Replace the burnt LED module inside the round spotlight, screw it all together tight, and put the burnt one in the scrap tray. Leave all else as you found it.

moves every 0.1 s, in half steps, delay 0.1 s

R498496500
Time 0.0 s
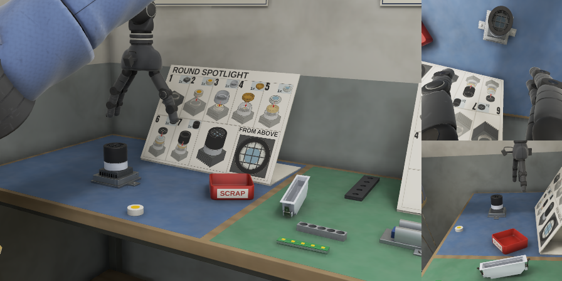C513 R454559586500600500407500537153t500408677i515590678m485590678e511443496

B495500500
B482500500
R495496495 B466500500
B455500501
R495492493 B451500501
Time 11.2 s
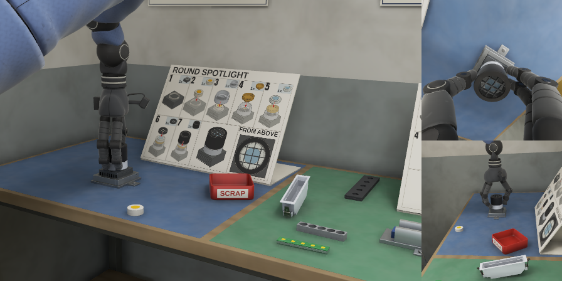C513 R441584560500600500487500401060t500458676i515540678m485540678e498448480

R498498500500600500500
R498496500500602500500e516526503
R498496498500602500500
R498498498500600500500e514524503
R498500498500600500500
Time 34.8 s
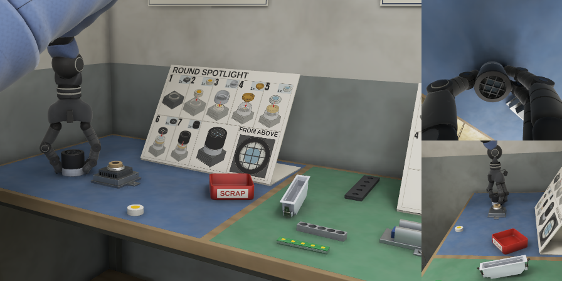C513 R410593574500600500597500524048t500464676i515534678m485534678e476454504

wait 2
Rt500512497i500490498m500491498
Rt500499500i500499500m500499500
Rt500498500i500501500m500501500
Rt500498500i500503500m500503500
Rt500497500i500504500m500504500
Rt500495500i500506500m500506500
Rt500495500
Rt500497500
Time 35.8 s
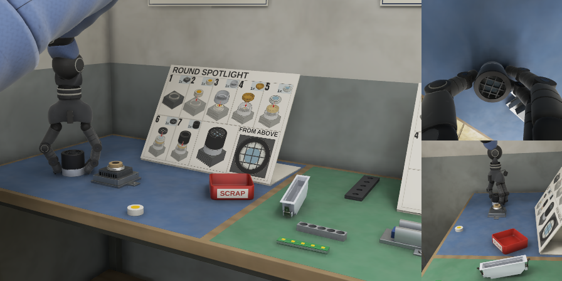C513 R410593575500600500597500524057t500459676i515539678m485539678e476454504

hold
hold
R498488498
R498472498
R498448500
R498426500
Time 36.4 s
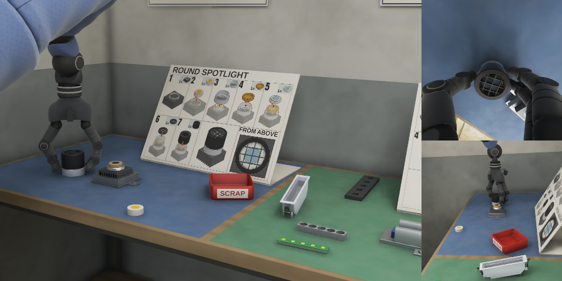C513 R410591574500600500597500524063t500457676i515542678m485542678e476452503

R514422490
R547436474e530464449
R576460461e550476438
R592482454e563492434
R592498454e564504439
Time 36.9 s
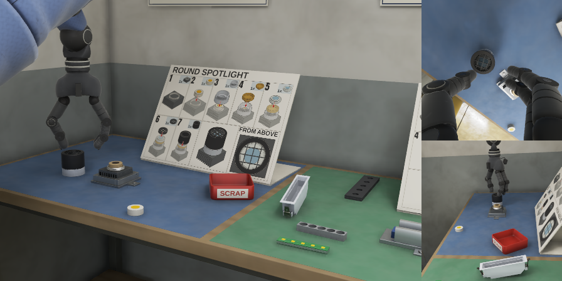C513 R419575570500600501597500524063t500457676i515542678m485542678e482443491

R588508455e559508446
R569514466
R543522477e538526483
R518522489e531538500
R505514495e523538506
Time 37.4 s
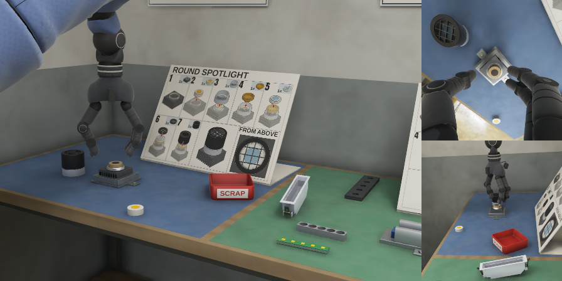C513 R439578560499600500597501524063t500457676i515542678m485542678e497445478

Re515526507
hold
hold
hold
hold
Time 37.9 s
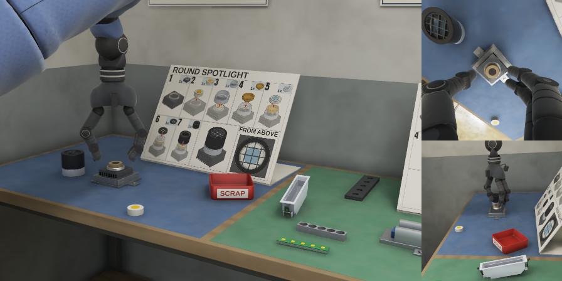C513 R440580560500600500597500524063t500457676i515542678m485542678e500450479

R498498500
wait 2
R498500500t500508500i500492500m500492500
R496504501t500512500i500488500m500488500
R496508501t500502500i500498500m500499500
R498508500t500509498i500493499m500493499
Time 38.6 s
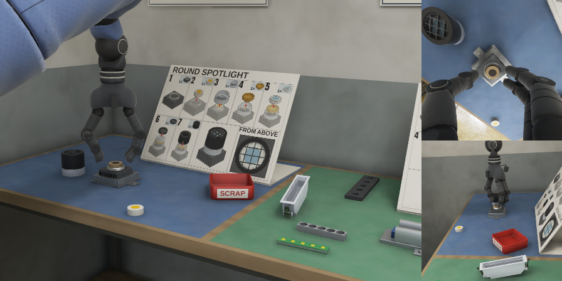C513 R440581560500600500597500524047t500464676i515534678m485534678e500450479

R498506500t500501500i500499500m500499500
R498506500t500511498i500492499m500491499
R498508500t500501501i500498500m500498500
R498508498t500504500i500496500m500497500
R496506497t500497502i500501501m500501501
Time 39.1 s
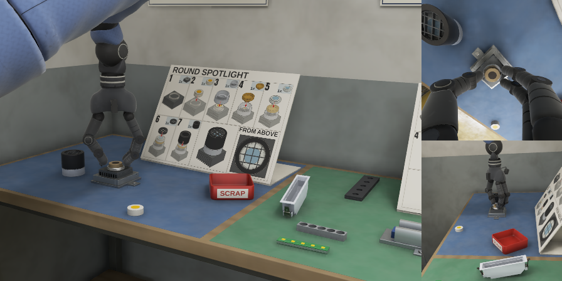C513 R440584560500600500597500524037t500470676i515530677m485529677e500452480

R496506499t500498501
R498508500
R498508500
R498498498
hold
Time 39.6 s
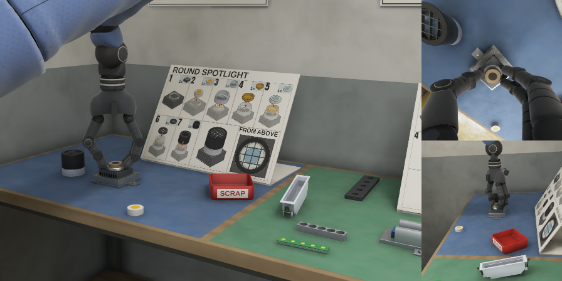C513 R440585560500600500597500524039t500469677i515530678m485530678e501453481

R498498500
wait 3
R498498498t500508500i500492500m500492500
Rt500512500i500488500m500488500
Rt500513500i500488500m500488500
Rt500501499i500500499m500500499
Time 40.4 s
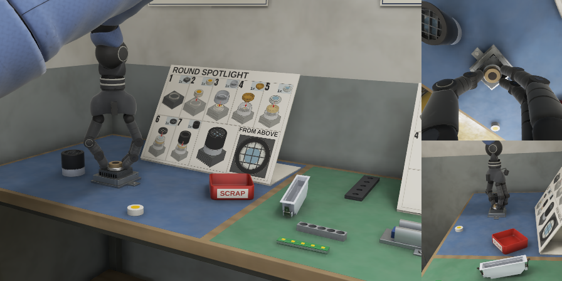C513 R440585560500600500597500524030t500473677i515525678m485525678e501453481

Rt500503497i500499498m500499498
Rt500504497i500498498m500498498
R498496500t500506498i500496499m500496499
R498486500
R496476497t500506499i500495499m500495499
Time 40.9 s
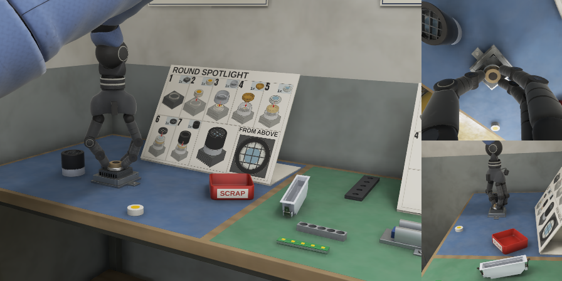C513 R440584560500600500597500524026t500475676i515524678m485524678e501453481

R496472497
R496476499
R498484500t500507498i500494499m500494499
R498492500
R498496500
